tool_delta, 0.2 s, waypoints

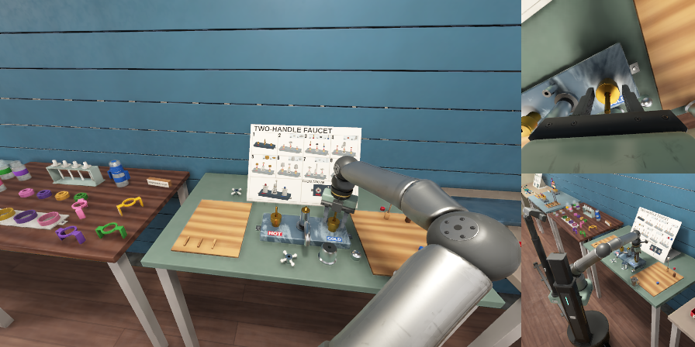R 271 525 574, 0 100 0, 89 0 -46, 51. Base. Camera 595, 0 49 87, 100 0 0

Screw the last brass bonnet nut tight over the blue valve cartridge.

R500500500500500500460 B500500500
